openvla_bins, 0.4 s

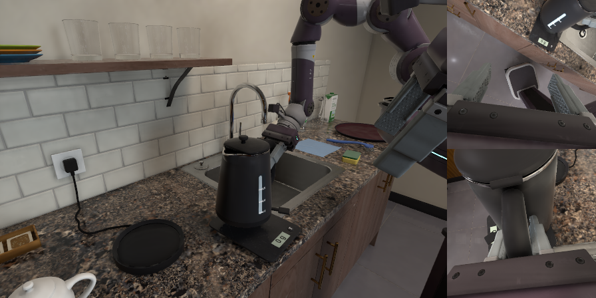R 116 38 718, -57 77 -29, -70 -27 67, 28. L 205 -10 305, -26 73 63, 46 -48 74, 94. Camera 489, 0 -93 -37

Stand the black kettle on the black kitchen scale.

140 150 141 130 128 125 0 128 128 128 128 128 128 255
